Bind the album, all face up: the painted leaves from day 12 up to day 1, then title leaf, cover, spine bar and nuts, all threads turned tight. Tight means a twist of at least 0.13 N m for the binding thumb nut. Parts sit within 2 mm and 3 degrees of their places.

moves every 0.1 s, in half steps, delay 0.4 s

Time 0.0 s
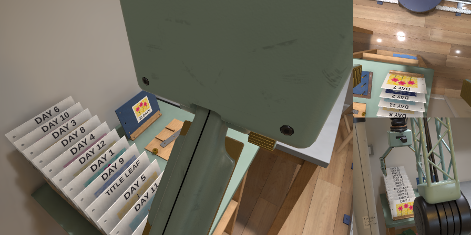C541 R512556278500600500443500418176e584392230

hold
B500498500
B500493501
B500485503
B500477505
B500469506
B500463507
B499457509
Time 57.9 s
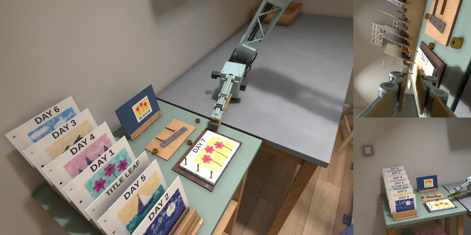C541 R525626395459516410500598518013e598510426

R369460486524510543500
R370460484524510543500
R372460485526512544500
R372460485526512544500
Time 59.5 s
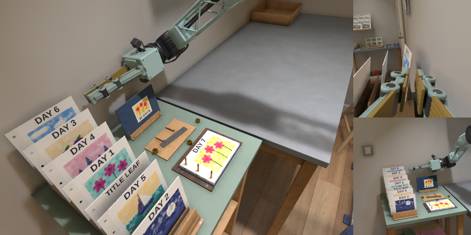C541 R430593384432512428431521569013e568514393

R496500495
R484500477
R471500458
R468502454
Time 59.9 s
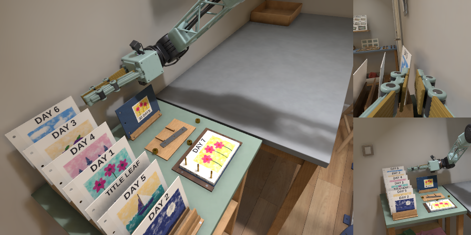C541 R429593383430511430432521571013e568512392

R475502466
R488500482
hold
hold
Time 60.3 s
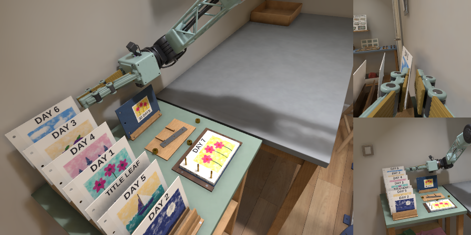C541 R426593378430511429432521570013e566513389

R501500503500500500487
R500500500
hold
hold
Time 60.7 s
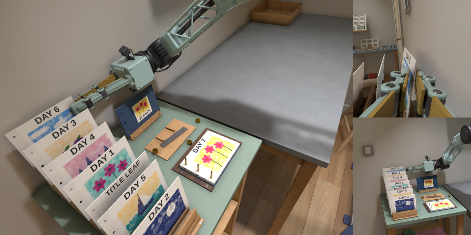C541 R423593373430511430432521571013e564513386

hold
hold
hold
hold
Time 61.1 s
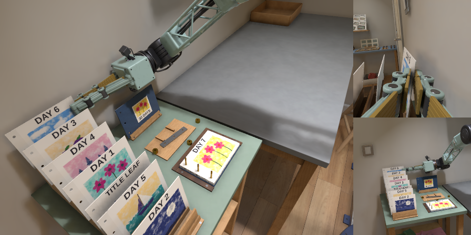C541 R423593374430511430432520571004e564513386

R502492504
R506484509500502500500
R519474515498498499500
R536470522498494499500
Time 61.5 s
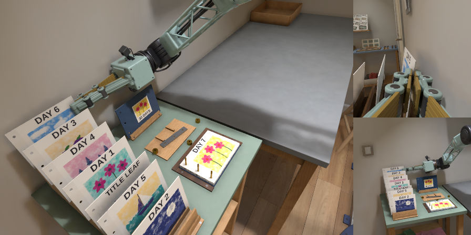C541 R423593374431511429431520570003e564514386

R558468540497492498500
R568470564500494500500
R579474583500494500500
R582474593
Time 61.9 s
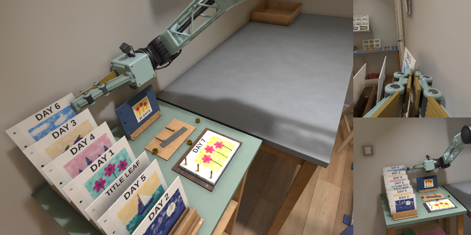C541 R424590375431510428430519569003e565513387

R585476595497496498500
R588484584496496492500
R596504554486496481500
R602524521479496471500
